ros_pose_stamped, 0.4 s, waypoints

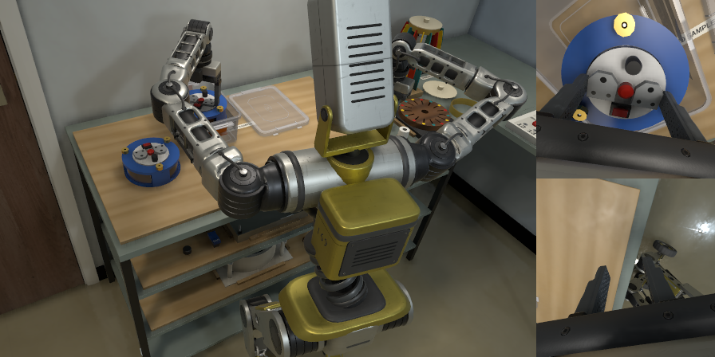R 370 -311 984, 0 0 -100, -80 -60 0, 42. L 592 188 964, 1 0 -100, -54 -84 -1, 89. Base. Camera -575 423 1705, 69 -28 -66, -32 -95 7
right_pose: {position: {x: 0.3698, y: -0.3108, z: 0.9842}, orientation: {x: -0.896, y: 0.445, z: -0.001, w: 0.000}}
right_gripper: {position: 0.0425}
left_pose: {position: {x: 0.5919, y: 0.1881, z: 0.9643}, orientation: {x: -0.960, y: 0.280, z: -0.006, w: 0.003}}
left_gripper: {position: 0.0895}
base: {forward: 0.0000, left: 0.0000, turn_left: 0.000}

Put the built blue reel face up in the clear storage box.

right_pose: {position: {x: 0.3695, y: -0.3109, z: 0.9844}, orientation: {x: -0.896, y: 0.445, z: -0.001, w: 0.000}}
left_pose: {position: {x: 0.5919, y: 0.1889, z: 0.9215}, orientation: {x: -0.960, y: 0.280, z: -0.006, w: 0.003}}
left_gripper: {position: 0.0494}
